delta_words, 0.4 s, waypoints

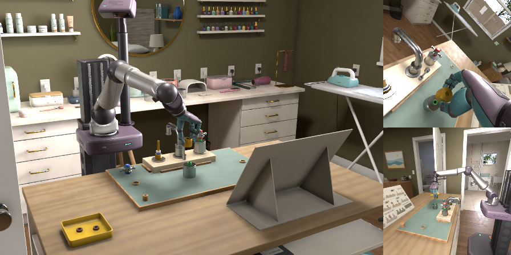R -13 508 1553, 0 100 -1, 74 1 67, 30, tips 15 23 124, 24 68 125, 6 68 125, -10 43 56, -22 42 51. Base. Camera 674, 0 28 96, 100 -1 0

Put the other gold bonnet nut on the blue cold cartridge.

R left 111 up 5 away 75 tipaway 1 ccw 35 tipleft 1 close 14t502521495i499490497m500490497r500500500l500500500 B500500500
